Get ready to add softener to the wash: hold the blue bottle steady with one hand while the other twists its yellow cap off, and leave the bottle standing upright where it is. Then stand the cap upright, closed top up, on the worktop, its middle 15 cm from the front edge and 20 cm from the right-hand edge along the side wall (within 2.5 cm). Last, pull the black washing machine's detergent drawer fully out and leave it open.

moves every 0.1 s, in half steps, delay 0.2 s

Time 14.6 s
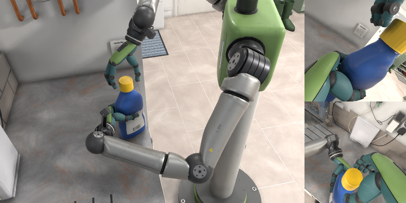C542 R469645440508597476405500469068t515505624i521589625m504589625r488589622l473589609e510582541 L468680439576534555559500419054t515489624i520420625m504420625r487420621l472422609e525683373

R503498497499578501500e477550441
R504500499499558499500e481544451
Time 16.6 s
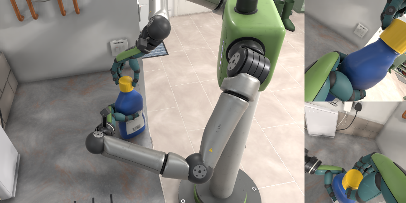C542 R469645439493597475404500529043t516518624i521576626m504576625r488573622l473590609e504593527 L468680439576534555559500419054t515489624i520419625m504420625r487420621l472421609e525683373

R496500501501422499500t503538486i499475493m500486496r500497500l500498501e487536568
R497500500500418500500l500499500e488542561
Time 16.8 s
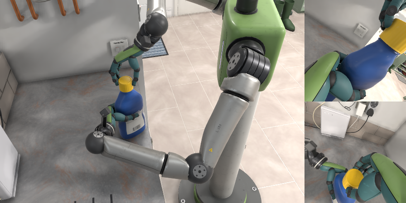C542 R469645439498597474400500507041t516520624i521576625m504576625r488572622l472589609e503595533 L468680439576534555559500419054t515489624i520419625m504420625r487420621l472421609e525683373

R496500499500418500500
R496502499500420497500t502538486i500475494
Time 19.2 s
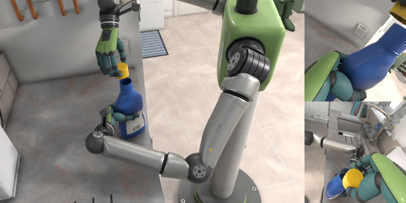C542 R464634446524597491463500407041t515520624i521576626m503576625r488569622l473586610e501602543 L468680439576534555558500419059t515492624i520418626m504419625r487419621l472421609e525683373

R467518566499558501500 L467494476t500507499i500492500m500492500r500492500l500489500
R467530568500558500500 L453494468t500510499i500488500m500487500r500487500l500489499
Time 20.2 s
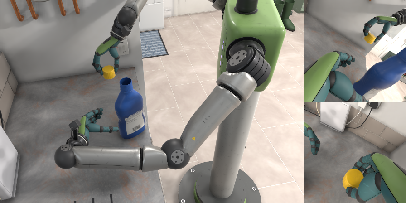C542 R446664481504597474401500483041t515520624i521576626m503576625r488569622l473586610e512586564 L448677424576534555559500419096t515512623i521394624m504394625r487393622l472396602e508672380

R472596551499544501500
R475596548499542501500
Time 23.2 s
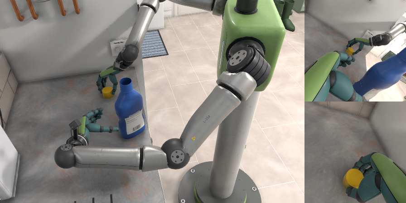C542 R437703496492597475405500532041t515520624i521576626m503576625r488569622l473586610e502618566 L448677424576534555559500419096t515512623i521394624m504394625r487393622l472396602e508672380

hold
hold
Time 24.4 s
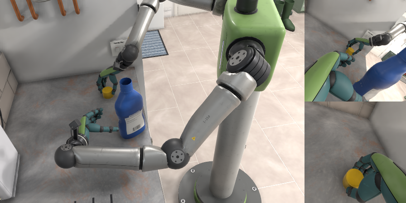C542 R437703496492597475405500532041t515520624i521576626m503576625r488569622l473586610e502618566 L448677424576535555559500419096t515512623i521394624m504394625r487393622l472396602e508672380

Rt500499500i500501500r500501500 L560514467498478525500m500512500r500511500l501508504e605516421
Rt500499500i500502500m500502500r500503500l501500500 L569516461496476527500t500498499i500502499m500505500r500509500l500508503e619500412
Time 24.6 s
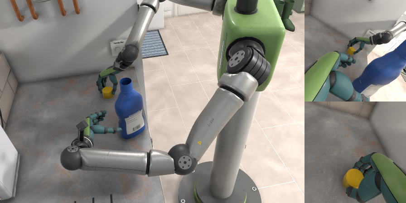C542 R437703496492597475405500532042t515519624i521577626m504577625r488569622l473585610e502618566 L452678422571540558563503422086t515502625i521404626m504399625r487398622l472399604e513674376

Rt500499500i500502500m500502500r500504500l501501500 L572516461496476527500t500499500i499500500m500505500r500504500l500502501e625492421
R500500500t500496500i500504500m500504500r500505500l500503499 L570516465496478527500r500503500l500502501e624506450
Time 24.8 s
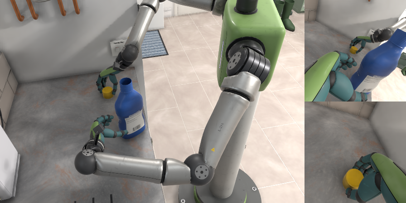C542 R437703496492597475405500532045t515517624i521578626m503578625r488570622l472587610e502618566 L459680418561547564569508428072t515496624i521411625m504407625r487406622l473404607e524677367

R500492500t500489500i500509500m500509500r500513500l499509497 L572516464496478527500i500501500e623536486
R500484500t500486500i500513500m500513500r500518500l499512495 L574518461498476528500l500502501e628564521
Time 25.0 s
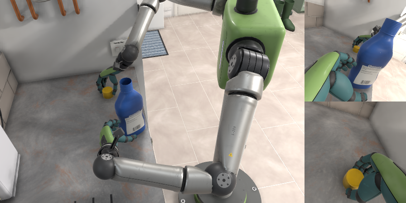C542 R437704496492597475405500532047t515517624i521580626m503580625r488573622l473588610e502618566 L466682414550554568574515434072t515497624i521410625m504409625r487409622l472406607e538676359

R500476500t500486500i500513500m500514500r500516500l500512495 L580522458496472530500e635568539
R500460500i500507500m500507500r500510499l500508496 L593526451495468534500
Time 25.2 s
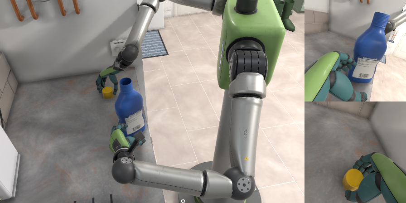C542 R437702496492597475405500532060t515510624i521586626m503586625r488581622l472593608e502617566 L474684411537560570577522440070t515496625i521411625m504410625r487410622l473408608e552679357

R504442501t500496500i500501500m501501500l500503499 L604528448495466540500
R513426504l500499501 L607534450493466541500e667534590
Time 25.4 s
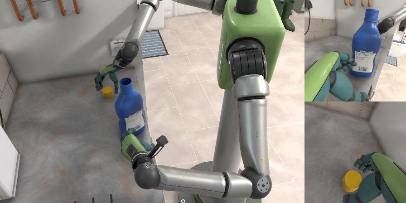C542 R437700496492597475405500532078t515501624i521595626m503595625r488592622l472601604e502616566 L482687406521565573580531449070t515496625i521411625m504410625r487410622l473408608e566687361

R524422507l500497502 L600542458492466543500e651526614
R543436511l500497501 L586558475492466543500e622530641
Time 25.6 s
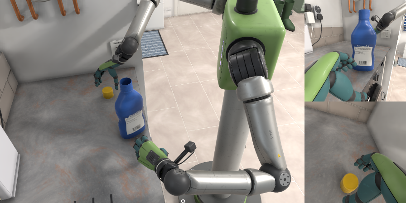C542 R438692497492597475405500532080t515499624i521595626m504595625r488594621l472602603e503612567 L493690401500569572581543459070t515496625i521411625m504410625r487410622l472408608e585692369

R554454516l500497501 L568578499493466541500e602518647
R547470515l500498501 L543596525495466540500e587496626
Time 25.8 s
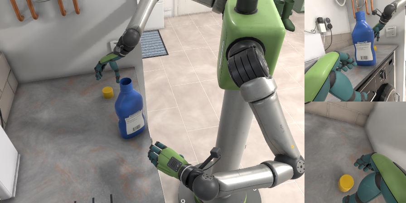C542 R441684497492597475405500532080t515499624i521594626m504594625r488595621l472600604e506607570 L503695396479570568578554468070t515496625i521411625m504410625r487410622l472408608e602695381

R533484509l499500500 L523606539496468538500e560492611
R514494503l499500500 L511612547493468538500e532498601
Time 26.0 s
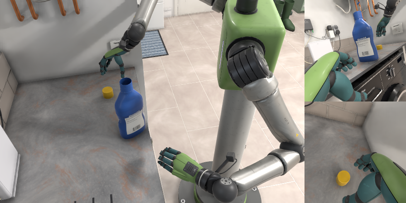C542 R447679499491597475405500532080t515499624i521594626m504594625r488595621l473596607e509602574 L509704397459567562572566477070t515496625i521411625m504410625r487410622l473408608e613697398

R504498501 L503608548492468540500e513504590
L502602544492466540500e493512582
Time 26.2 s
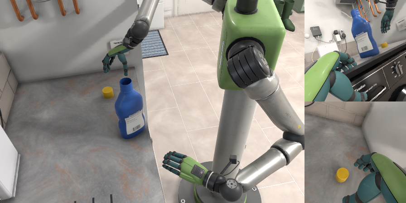C542 R450678500492597475405500532080t515499624i521594626m504594625r488595621l473595607e510601576 L510716401443560556564575485070t515496625i521411625m504410625r487410622l473408608e620696410

L498592537493464541500e474520572
L495566526493472533500e470520551
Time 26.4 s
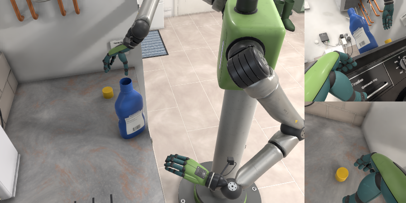C542 R450678500492597475405500532080t515499624i521594626m504594625r488595621l472593608e511600576 L509727406428552546554584490070t515496625i521411625m504410625r487410622l473408608e621697421

L496530510495486517500e482512524
hold
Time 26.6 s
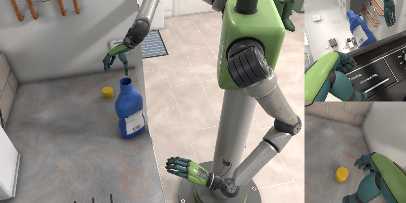C542 R450678500492597475405500532080t515499624i521594626m504594625r488595621l472593608e511600576 L508736409415541534542591495070t515496625i521411625m504410625r487410622l473408608e619699429

hold
L500500500
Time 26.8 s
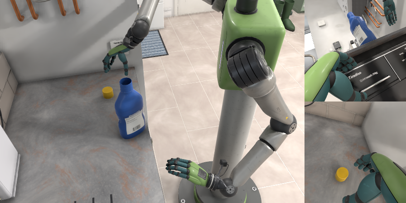C542 R450678500492597475405500532080t515499624i521594626m504594625r488595621l472593608e511600576 L508738410412537530538592494070t515496625i521411625m504410625r487410622l473408608e616700432

hold
L497502503t500497500i500504500m500504500r500504500l500504501
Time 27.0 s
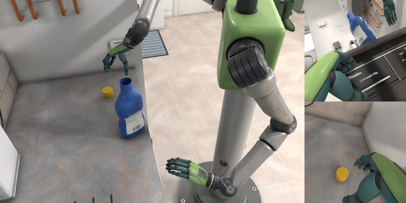C542 R450678500492597475405500532080t515499624i521594626m504594625r488595621l472593608e511600576 L508738410413538530538592494070t515496625i521411625m504410625r487410622l473408608e616700432

L485510507499496501500t500496500i500505500m500505500r500505500l500505501e494504494
L472522512499494504500t500496500i500505500m500505500r500505500l500505500e487510487
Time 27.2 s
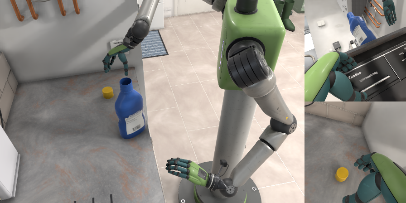C542 R450678500492597475405500532080t515499624i521594626m504594625r488595621l472593608e511600576 L508738410413538531538592494070t515496625i521411625m504410625r487410622l473409608e616700432

L462530516497492506500t500496500i500505500m500505500r500505500l500505500e477516483
L454534522496490507500t500496500i500505500m500505500r500505500l500504500e469520483
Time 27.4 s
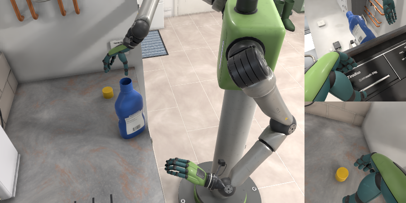C542 R450678500492597475405500532080t515499624i521594626m504594625r488595621l472593608e511600576 L506739411412537529537593494063t515493625i521415625m504414625r487414622l473413609e616701432

L449536523496490507500t500496500i500505500m500505500r500505500l500505500e463522484
L451534519496490507500t500496500i500505500m500505500r500505500l500505500e460522484
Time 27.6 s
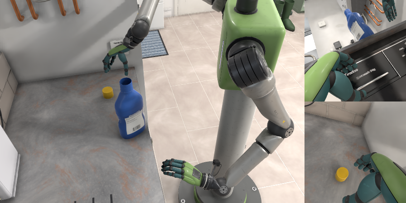C542 R450678500492597475405500532080t515499624i521594626m504594625r488595621l472593608e511600576 L501743413410535526535594494058t515491625i521418625m504417625r487417622l473416609e613702430

L451524511t500496500i500505500m500505500r500505500l500505500e462520479
L458514503497496503500t500496500i500505500m500505500r500505500l500505500e469514478
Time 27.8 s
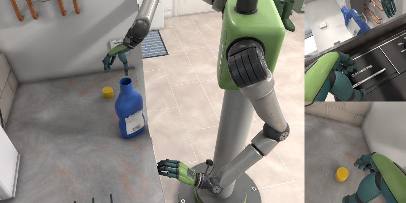C542 R450678500492597475405500532080t515499624i521594626m504594625r488595621l472593608e511600576 L495747415408533522533594494052t515488625i521421625m504420625r487420622l473419609e609705428

L473506499t500496500i500505500m500505500r500506500l500505500e483508480
L487502499t500495500i500505500m500505500r500506500l500505500e494502483
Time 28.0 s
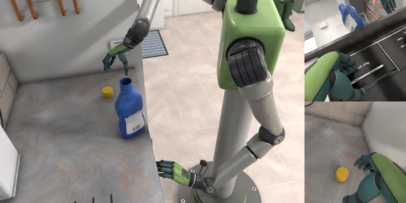C542 R450678500492597475405500532080t515499624i521594626m504594625r488595621l472593608e511600576 L490749415407531520531595494047t515486625i521424625m504424625r487424622l473423609e605707426

Lt500495500i500505500m500505500r500505500l500505500e501500484
Lt500495500i500505500m500505500r500505500l500505500
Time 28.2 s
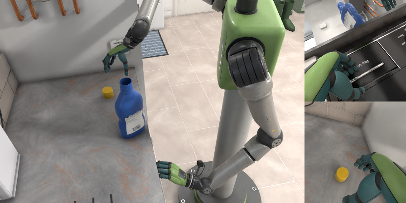C542 R450678500492597475405500532080t515499624i521594626m504594625r488595621l472593608e511600576 L488749415407531519530595494041t515483625i521428625m504427625r488428621l473426609e602708424

L497500500t500495500i500505500m500505500r500505500l500505500
L497500500t500495500i500505500m500505500r500505500l500505500
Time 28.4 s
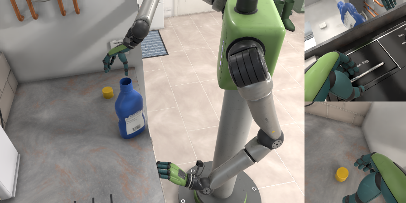C542 R450678500492597475405500532080t515499624i521594626m504594625r488595621l472593608e511600576 L487749415407531518531595494034t515480625i521431625m504430625r488432621l473429609e602708422

Lt500495500i500505500m500505500r500504500l499505500
L499500499t500494500i500505500m500505500r500504500l499505500
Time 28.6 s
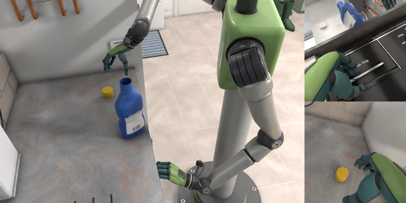C542 R450678500492597475405500532080t515499624i521594626m504594625r488595621l472593608e511600576 L487749415407531519531595494028t515477625i521434625m504433625r488435621l473432609e602708422

L497500500t500494500i500505500m500505500r500504500l500505500
Lt500494500i500505500m500506500r500504500l500505500
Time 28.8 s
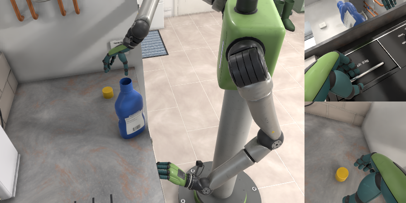C542 R450678500492597475405500532080t515499624i521594626m504594625r488595621l472593608e511600576 L487749415407531519531595494022t515474625i521437625m504437625r488438621l472436609e602708422

Lt500494500i500505500m500506500r500504500l500505500
L499502499t500494500i500501500m500506500r500504500l500505500
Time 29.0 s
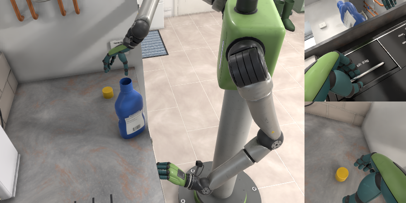C542 R450678500492597475405500532080t515499624i521594626m504594625r488595621l472593608e511600576 L487749415407531519531595494017t515471625i521440625m504439626r488440621l472438609e602708421

L497502500t500494500m500506500r500504500l500505500
Lt499494499m500501499r500504500l500504500
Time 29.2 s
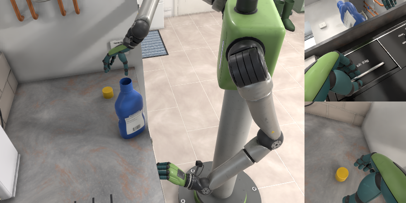C542 R450678500492597475405500532080t515499624i521594626m504594625r488595621l472593608e511600576 L487749415407531519531595494009t515467625i521442626m504444626r488443621l472442609e602708422

Lt499494500r500504500
Lt500496499i500504499m501504499r500505500l500503500
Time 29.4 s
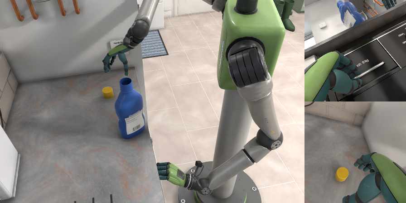C542 R450678500492597475405500532080t515499624i521594626m504594625r488595621l472593608e511600576 L486749415407531519531595494004t515463625i521441626m504446626r488446621l472445609e602708421

Lt502482493i499512496m501509497
Lt504469484i499520492m501513495r500502500l501502499
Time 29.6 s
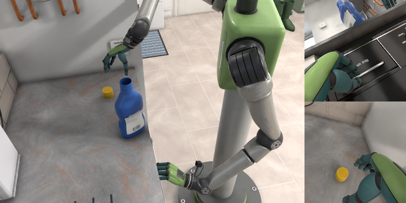C542 R450678500492597475405500532080t515499624i521594626m504594625r488595621l472593608e511600576 L486749415407531519531595494004t515462625i521441626m504445626r488448621l472446609e602708422

L500500500t506462478i499522490m501513493r501505498l501503499
hold
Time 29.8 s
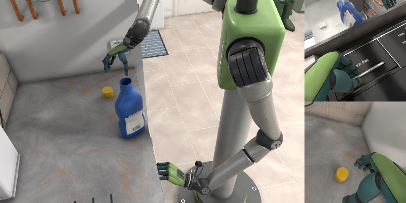C542 R450678500492597475405500532080t515499624i521594626m504594625r488595621l472593608e511600576 L486749415407531519531595494001t515461624i521442626m504447626r487450622l472448610e602708422

Li499523489m500512493r501504498
Lt505464479l502503499
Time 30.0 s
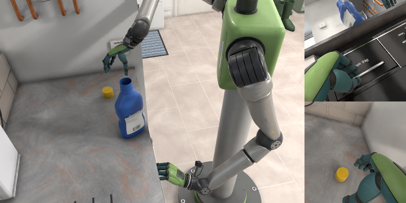C542 R450678500492597475405500532080t515499624i521594626m504594625r488595621l472593608e511600576 L486750415407532518531595494000t516459624i519443625m506448626r488452621l472448609e601708421

L506498500
L516498501
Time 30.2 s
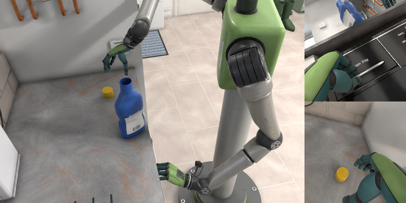C542 R450678500492597475405500532080t515499624i521594626m504594625r488595621l472593608e511600576 L486750415407532518531595493000t516459624i520443625m504449625r488452621l472448609e601709421

L528498505t504464479m502510495e524490495
L545498508e537482491
